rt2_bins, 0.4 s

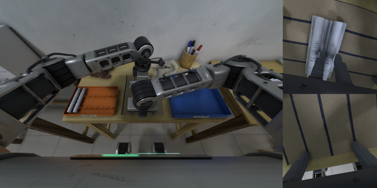R 296 -5 17, 17 0 -99, -1 -100 0, 90. L 439 -7 42, 0 0 -100, -100 1 0, 20. Base. Head 0 56. Camera 111 0 440, 56 0 -83, 0 -100 0

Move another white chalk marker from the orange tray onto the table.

0 128 128 128 128 128 128 46 129 144 144 128 128 115 209 128 128 128 128 128
